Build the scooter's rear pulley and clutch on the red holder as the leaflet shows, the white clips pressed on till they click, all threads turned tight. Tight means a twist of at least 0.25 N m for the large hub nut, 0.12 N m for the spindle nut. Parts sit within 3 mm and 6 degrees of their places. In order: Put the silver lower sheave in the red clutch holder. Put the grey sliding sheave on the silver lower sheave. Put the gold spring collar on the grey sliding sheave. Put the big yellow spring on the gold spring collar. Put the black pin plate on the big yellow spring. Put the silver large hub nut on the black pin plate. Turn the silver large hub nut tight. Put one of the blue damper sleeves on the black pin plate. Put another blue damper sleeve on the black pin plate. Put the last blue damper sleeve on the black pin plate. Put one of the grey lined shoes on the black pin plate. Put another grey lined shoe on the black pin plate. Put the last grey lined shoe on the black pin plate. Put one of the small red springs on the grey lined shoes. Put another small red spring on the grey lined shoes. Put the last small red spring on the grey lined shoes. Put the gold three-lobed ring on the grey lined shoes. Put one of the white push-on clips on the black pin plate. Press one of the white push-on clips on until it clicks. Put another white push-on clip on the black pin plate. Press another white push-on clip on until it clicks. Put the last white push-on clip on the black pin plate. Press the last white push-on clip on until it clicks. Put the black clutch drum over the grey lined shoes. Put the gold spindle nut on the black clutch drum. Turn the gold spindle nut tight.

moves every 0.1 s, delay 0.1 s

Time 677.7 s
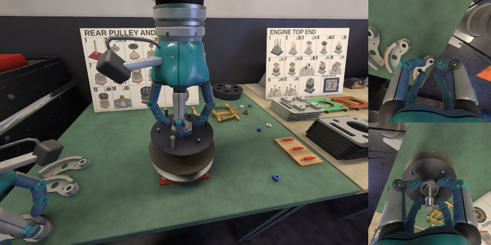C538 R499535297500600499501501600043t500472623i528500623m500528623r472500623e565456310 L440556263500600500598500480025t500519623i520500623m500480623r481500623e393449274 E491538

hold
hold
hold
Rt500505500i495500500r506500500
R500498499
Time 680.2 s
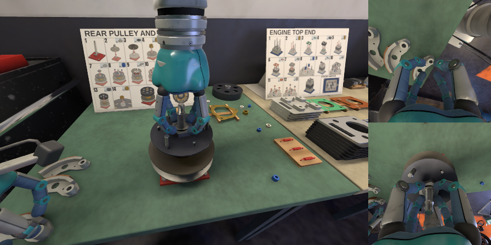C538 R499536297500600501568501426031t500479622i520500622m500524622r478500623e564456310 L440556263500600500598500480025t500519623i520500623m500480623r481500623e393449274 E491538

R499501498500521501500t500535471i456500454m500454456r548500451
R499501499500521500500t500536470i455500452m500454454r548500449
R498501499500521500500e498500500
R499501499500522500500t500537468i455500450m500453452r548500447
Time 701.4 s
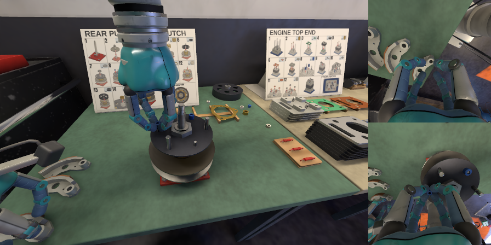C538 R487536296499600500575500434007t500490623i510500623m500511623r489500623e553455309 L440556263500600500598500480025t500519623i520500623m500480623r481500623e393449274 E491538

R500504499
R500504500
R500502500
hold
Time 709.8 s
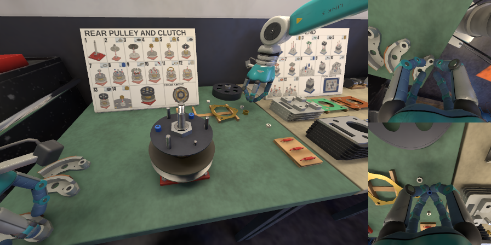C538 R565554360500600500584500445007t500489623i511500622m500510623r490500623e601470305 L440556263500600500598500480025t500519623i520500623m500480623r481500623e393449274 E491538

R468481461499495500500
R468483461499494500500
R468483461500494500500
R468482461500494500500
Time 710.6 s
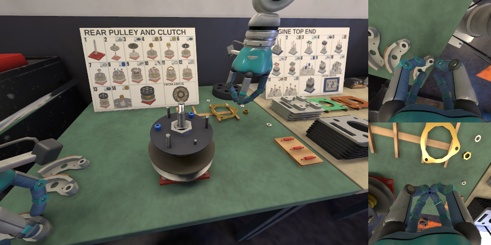C538 R537539327500600500592500460007t500489623i511500622m500510623r490500623e600457305 L440555263500600500598500480025t500519623i520500623m500480623r481500623e393448274 E491538

R468483461499494500500e480489506
R468483461499494500500
R468483461499494500500
R468484461500494500500
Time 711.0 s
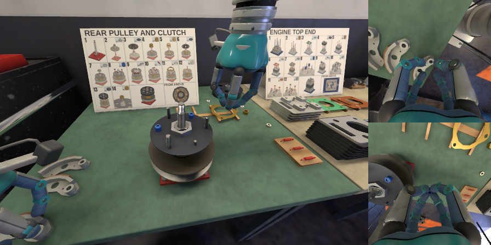C538 R523532310500600500595500468007t500489623i511500622m500510623r490500623e590452307 L440556263500600500598500480025t500519623i520500623m500480623r481500623e393449274 E491538

R468486461500495501500
R472490465500496500500
R476495470499497500500
R483506479
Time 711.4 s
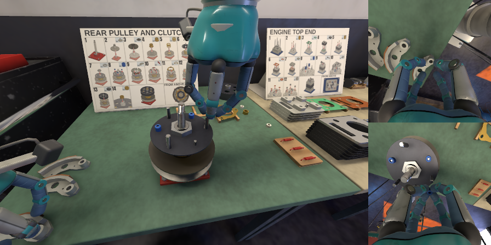C538 R510527293500600501597500476007t500489623i511500622m500510623r490500623e576449309 L440556263500600500598500480025t500519623i520500623m500480623r481500623e393449274 E491538

R490515487500499501500
R496516494500499500500
R499513497e493506501
R500507499
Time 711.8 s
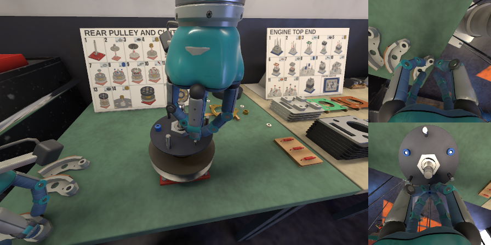C538 R505532287500600500598500478007t500489623i511500622m500510623r490500623e568453310 L440556263500600500598500480025t500519623i520500623m500480623r481500623e393449274 E491538

R500502500
hold
hold
Ri493499497r508499495
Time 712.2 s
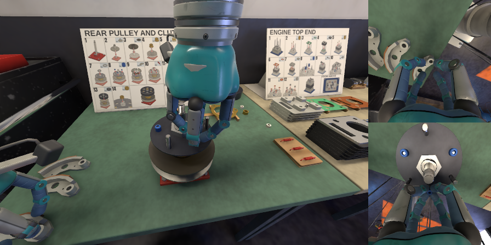C538 R505534287500600500598500478007t500489623i511500622m500510623r490500623e567454310 L440556263500600500598500480025t500519623i520500623m500480623r481500623e393449274 E491538

R500499499
R499501499
R499502499
R500502499
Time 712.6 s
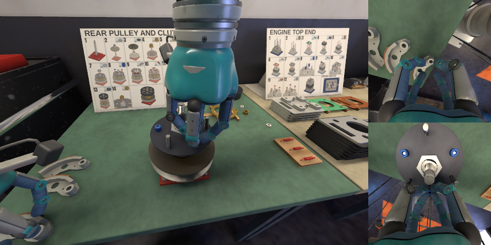C538 R505535287500600500598500478007t500489623i511500623m500510623r490500622e567454310 L440556263500600500598500480025t500519623i520500623m500480623r481500623e393449274 E491538

R501502499i493499496r508499496
R500503499
R500504499i493499496r507499496
R500504499i493499496r507499496
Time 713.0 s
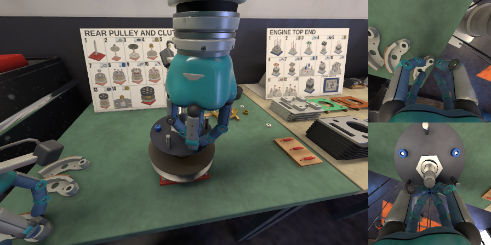C538 R505537287500600500598500478007t500489623i511500622m500510623r490500622e567455310 L440556263500600500598500480025t500519623i520500623m500480623r481500623e393449274 E491538

R501502500i493499497r508499496
Ri493499497r508499496
R502499500i493499497m501493496r508499496
R502499501i493499497r508499496
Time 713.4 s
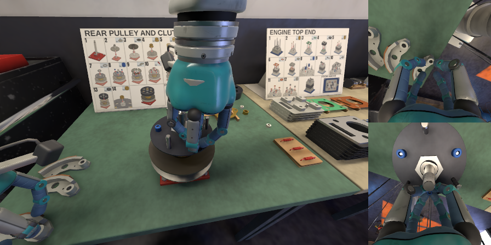C538 R505538287500600500598500478007t500489623i511500622m500510623r490500622e567456311 L440556263500600500598500480025t500519623i520500623m500480623r481500623e393449274 E491538

R502499501
Ri494499497m501493497r508499496
hold
Rt500506497i494499497r508499496
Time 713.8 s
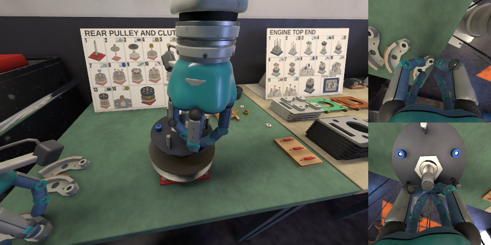C538 R505538287500600500598500478007t500489623i511500622m500510623r490500623e567456311 L440556263500600500598500480025t500519623i520500623m500480623r481500623e394449274 E491538

Rt500504498i495499498m500495498r506499497
Rt500501499i498500499m500498499r502500499
Rt500499500i501500500m500501500r499500500
Rt500498500i502500500m500502500r498500500
Rt500497500i504500500m500504500r497500500
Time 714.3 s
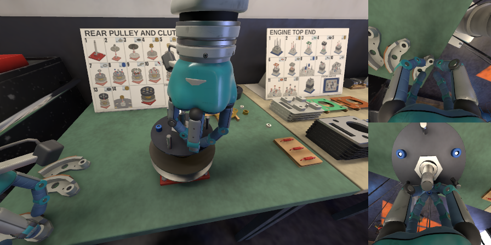C538 R505538287500600500598500478009t500488623i511500623m500511623r489500623e567456311 L440556263500600500598500480025t500519623i520500623m500480623r481500623e393449274 E491538

Ri503500500
Rt500498500i502500500
Rm500501500
R500498499t500499500r499500500
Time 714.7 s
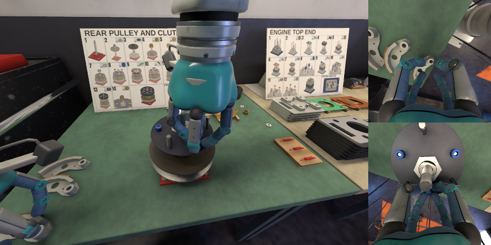C538 R505538288500600500598500478014t500486623i514500623m500514623r486500623e568456311 L440556263500600500598500480025t500519623i520500623m500480623r481500623e393449274 E491538

R500493499
R500487499m500501500r499500500
R503482499i501500500r499500500
R507479500500499500500
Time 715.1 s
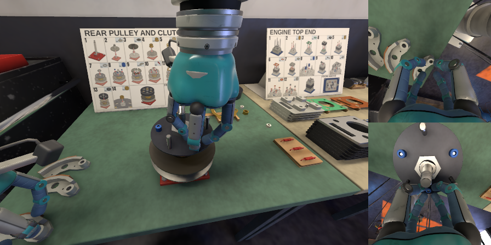C538 R505535288500600500598500478016t500485623i514500623m500514623r485500623e568454310 L440556263500600500598500480025t500519623i520500623m500480623r481500623e393449274 E491538

R521484502500497500500m500501500
R535492504500495500500
R547501505499493500500
R552506506499491500500e554500488
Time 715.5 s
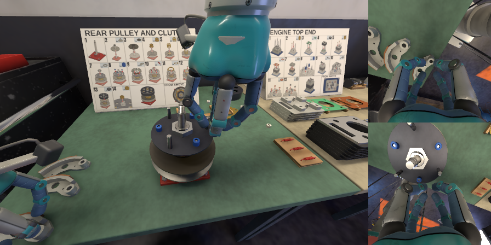C538 R514529289500600500598500482017t500485623i515500623m500515623r485500623e579450309 L440556263500600500598500480025t500519623i520500623m500480623r481500623e394449274 E491538

R555509506499490500500e557500483
R555509506499490500500e556502478
R555509506499490500500e555501472
R555509506499489500500e552500467
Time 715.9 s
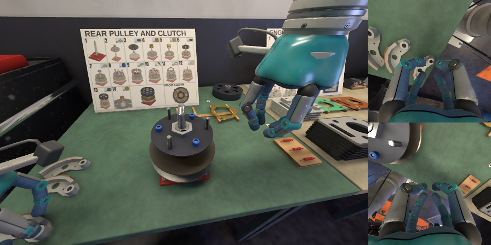C538 R538533292500600498600500496017t500485623i515500623m500515623r485500623e603451302 L440556263500600500598500480025t500519623i520500623m500480623r481500623e393449274 E491538

R554508507499489500500e547499464
R553508507499491499500e540499464
R550508506500492499500e535499464
R543507505500494500500
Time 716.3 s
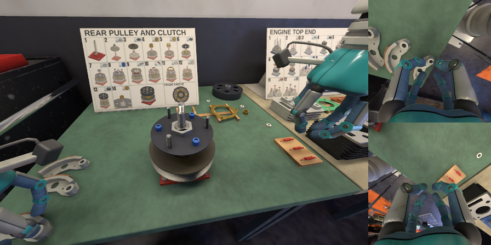C538 R561537295500600496599500511017t500485623i515500623m500515623r485500623e624450287 L440556263500600500598500480025t500519623i520500623m500480623r481500623e393449274 E491538

R533504504500496500500
R523503502500497500500
R512501501
hold
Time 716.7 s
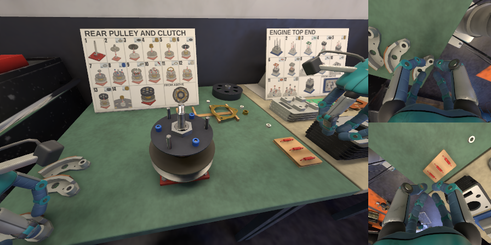C538 R576540297500600496598501518017t500485623i515500623m500515623r485500623e634450275 L440556263500600500598500480025t500519623i520500623m500480623r481500623e393449274 E491538

hold
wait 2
Rt500499501i501500501r499500500
Rt500491503i513500504m500508503r488500504
Rt500473506i536500506m500527506r461500505
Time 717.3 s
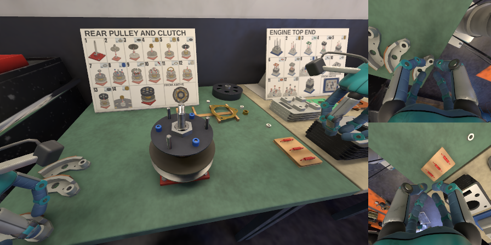C538 R577540297500600496598500519017t500485623i515500623m500515623r485500623e634450274 L440556263500600500598500480025t500519623i520500623m500480623r481500623e393449274 E491538

Rt500455503i565500495m500546503r434500495
Rt500454498i565500485m500549498r434500485
Rt500467494i545500483m500536494r456500483
Ri521500488m500519495r479500487
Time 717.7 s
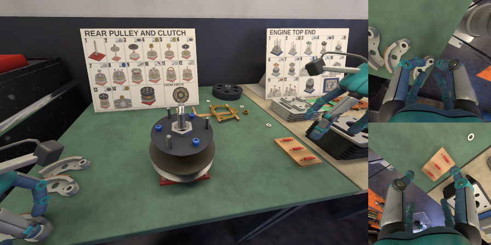C538 R577540297500600496598500519096t500444628i570500625m500554628r429500625e634450274 L440556263500600500598500480025t500519623i520500623m500480623r481500623e393449274 E491538

Ri511500492r491500494
Ri507500495r492500494
Ri506500496
L500500499
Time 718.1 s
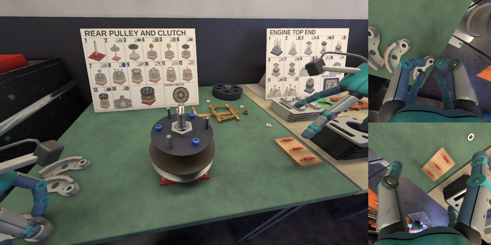C538 R577540297500600496598500519126t500428623i593500611m500572624r406500611e634450274 L440556263500600500598500480025t500519623i520500623m500480623r481500623e393449274 E491538

L503505499
L505511500
Ri502500498 L503513500
Ri502500498 L501510499
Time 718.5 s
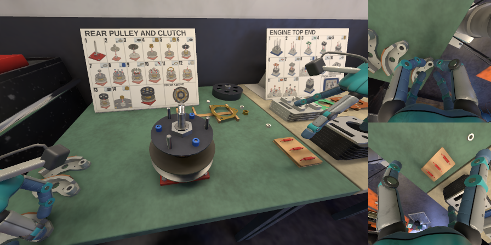C538 R577540297500600496598500519126t500427623i595500610m500572624r404500608e634450274 L442559263500600500598500480025t500519623i520500623m500480623r481500623e394452275 E491538

L500505499
hold
hold
Lt500496500i496500500m500505500r504500500
Li495500500r505500500
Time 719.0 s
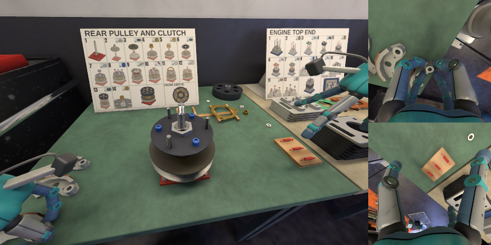C538 R577540297500600496598500519126t500427623i595500610m500572624r404500608e634450274 L442562263500600500598500480025t500519623i520500623m500480623r481500623e394456276 E491538

Lt500496500i495500500m500506500r505500500
Lt500496501i495500500m500506500r506500500
Lt500496501i495500500m500506500r506500500
Lt500495500i494500500m500506500r506500500
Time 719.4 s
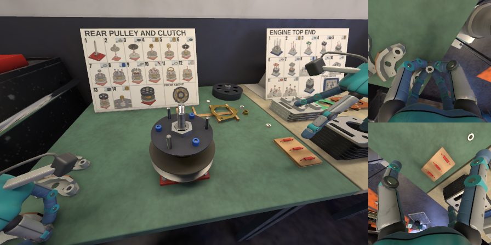C538 R577540297500600496598500519126t500427623i595500610m500572624r404500608e634450274 L442562263500600500598500480015t500515623i515500623m500486624r485500623e394456276 E491538

Lt500498499i498500499m500503499r502500499
Lt500492495i489500493m500512493r512500493
Lt500485491i480500487m500521486r521500486
Lt500481488i474500482m500526481r526500482
